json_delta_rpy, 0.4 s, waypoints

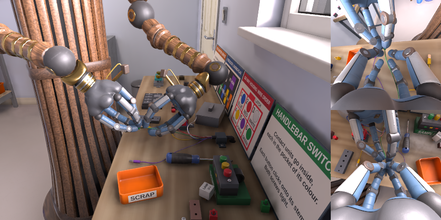R 467 36 918, 30 60 -74, 40 -78 -47, 6, tips 0 -12 179, 10 1 180, 1 14 181, -12 0 181. L 487 81 899, -18 -82 -54, -96 2 29, 25, tips 0 22 179, 22 0 180, 0 -23 179, -21 0 180. Base. Camera 1069 -254 1275, -75 51 -43, 57 82 -1

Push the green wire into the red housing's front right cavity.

{"right": {"grip": 0.00, "thumb": {"thumb_x": 0.0, "thumb_y": 4.2, "thumb_z": -2.4}, "index": {"index_x": -6.1, "index_y": 0.7, "index_z": -3.4}, "middle": {"middle_x": -2.9, "middle_y": -8.6, "middle_z": -4.5}, "ring": {"ring_x": 8.2, "ring_y": 2.7, "ring_z": -4.4}}, "left": {"position": {"x": -0.1, "y": -0.2, "z": -0.4}, "rotation": {"roll": 0.1, "pitch": 0.0, "yaw": 0.1}, "grip": 0.05, "thumb": {"thumb_x": 0.0, "thumb_y": -8.1, "thumb_z": 0.1}, "index": {"index_x": -7.8, "index_y": 0.0, "index_z": -0.2}, "middle": {"middle_x": 0.0, "middle_y": 7.8, "middle_z": -0.2}, "ring": {"ring_x": 8.8, "ring_y": 0.0, "ring_z": -0.6}}, "base": {"forward": 0.0, "left": -0.1, "turn_left": 0.0}}
